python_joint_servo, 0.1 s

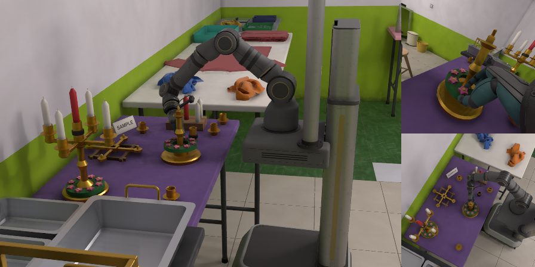R joints -1 43 0 93 51 81 -112, 407 152 782, -42 23 -88, -4 96 27, 11, tips 13 23 104, 13 56 105, 5 38 53. Torso joints 427. Camera -139 1783 1460, 26 -89 -36, -96 -27 -4
arm.servo_j([-0.013, 0.754, 0.008, 1.629, 0.888, 1.417, -1.959])
arm.gripper.move(0.011)
arm.move_thumb(0.013, 0.023, 0.104)
arm.move_index(0.013, 0.056, 0.105)
arm.move_middle(0.005, 0.038, 0.053)
torso.move(0.427)

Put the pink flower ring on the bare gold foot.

arm.servo_j([-0.011, 0.804, 0.013, 1.616, 0.891, 1.387, -1.987])
arm.gripper.move(0.000)
arm.move_thumb(0.012, 0.036, 0.100)
arm.move_index(0.016, 0.040, 0.100)
